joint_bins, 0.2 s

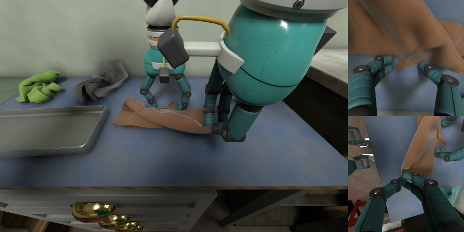R joints 76 43 -73 131 64 -94 101, 332 -70 906, 24 0 -97, 97 1 24, 0, tips 0 -9 146, 12 2 147, -12 1 147. L joints 104 27 -112 81 107 -55 -22, 469 20 839, 1 0 -100, 0 100 0, 54, tips 0 36 146, 12 -35 147, -12 -35 146. Torso joints 487. Base. Head 0 43. Camera 191 0 1049, 73 0 -68, 0 -100 0

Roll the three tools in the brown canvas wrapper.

128 128 128 128 128 128 128 0 128 128 128 128 128 128 128 128 128 128 128 128 128 128 128 128 114 128 128 127 128 128 128 128 128 128 128 128 128 128 128 128
